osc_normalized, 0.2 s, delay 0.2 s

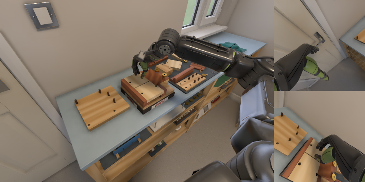R 528 -270 162, 7 2 -100, 97 25 7, 20, tips 15 30 124, 24 64 125, 6 64 125, -10 40 66, -21 39 60. L 480 327 318, 0 0 -100, -100 0 0, 96, tips 15 12 123, 21 -106 124, 4 -106 125, -13 -107 122, -28 -104 102. Base. Camera 96 -37 513, 65 -33 -69, -45 -89 0

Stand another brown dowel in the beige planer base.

[-0.014, -0.279, 0.020, 0.001, -0.001, -0.373, 0.58, 0.000, 0.000, 0.000, 0.000, 0.000, 0.000, 0.000, 0.000, 0.000, 0.000, 0.000, 0.000, 0.000, 0.000, 0.000, 0.001, -0.002, 0.000, 0.000, 0.000, 0.000, -1.00, 0.000, 0.000, 0.000, 0.000, 0.000, 0.000, 0.000, 0.000, 0.000, 0.000, 0.000, 0.000, 0.000, 0.000, 0.000, 0.000, 0.000, 0.000]
